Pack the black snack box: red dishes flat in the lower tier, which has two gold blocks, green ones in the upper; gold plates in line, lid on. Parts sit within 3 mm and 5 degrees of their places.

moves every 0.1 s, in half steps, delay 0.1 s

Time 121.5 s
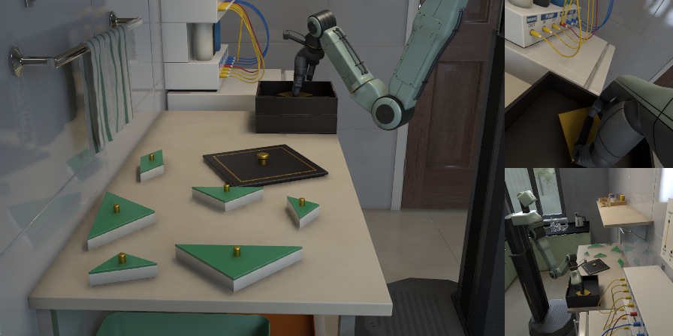C520 R539611733478598498505503600037t519517648i519592650m508554576r487552567e603612663

R470468455500482496500m500499508r500499507
R455486432500472494500t500501500m500500505r500499506
R444496411500462492500m499500503r500499505
R439500397500458490500
R439500391502454490500m500500501
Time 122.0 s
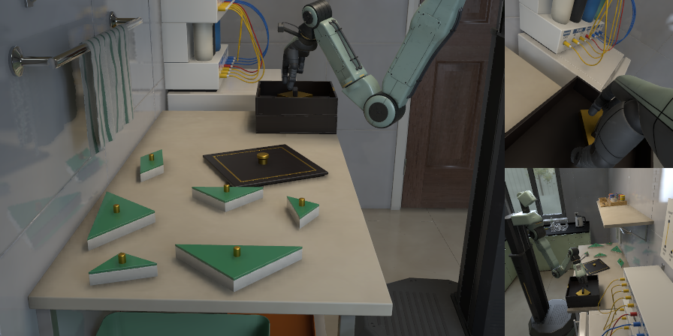C520 R529603718483598495483502598043t519514649i519599650m508552588r487549578e597611661

R441498389502452492500
R445500387502452492500
R449500383504452492500
R454500382504450492500
R458500380506450492500
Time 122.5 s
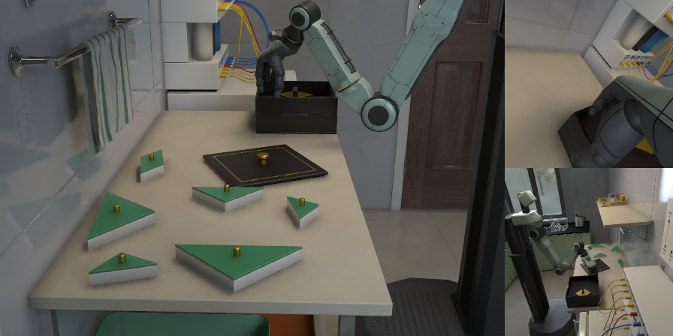C520 R514603687496600495442502581042t519514649i519599650m508552589r487549579e592610652

R462500378506448494500
R466500378506448494500
R472500379508448496500
R478500377508448496500
R484500377508448496500
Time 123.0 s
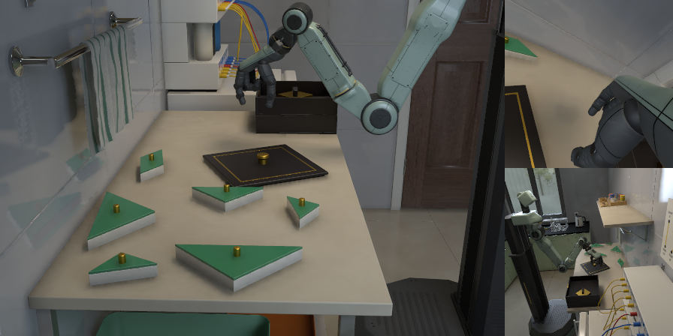C520 R504603657503600502413502549042t519514649i519599650m508552589r487549579e588609642

R490500377508446498500
R496500378508446500500
R502500380508448500500
R508502380508448502500
R512502380508448502500
